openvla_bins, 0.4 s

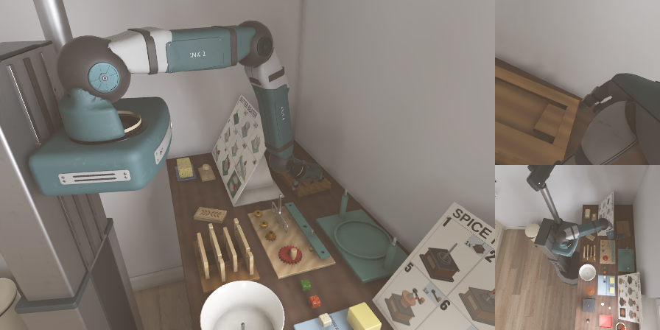R 218 66 1130, 6 60 80, 95 -28 13, 65, tips 16 -8 124, 16 101 125, 6 44 75. Base. Camera 1456, -2 -87 -50

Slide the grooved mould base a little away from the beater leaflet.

125 131 147 126 123 125 169 128 128 128 128 127 129 128 128 128 128 128 128
